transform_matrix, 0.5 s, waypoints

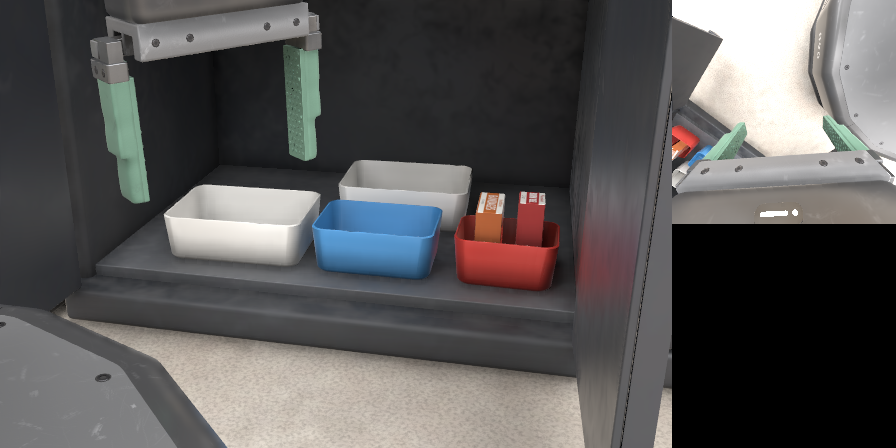R 117 -345 336, 1 -4 -100, -8 100 -4, 110. Camera -350 -147 487, 80 -48 -36, -52 -85 -1
matrix: -0.997 -0.075 0.009 0.117 -0.076 0.996 -0.038 -0.345 -0.007 -0.038 -0.999 0.336; gripper: 0.110

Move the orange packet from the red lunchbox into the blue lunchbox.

matrix: -0.815 -0.549 0.183 0.167 -0.579 0.769 -0.269 -0.399 0.007 -0.325 -0.946 0.309; gripper: 0.036
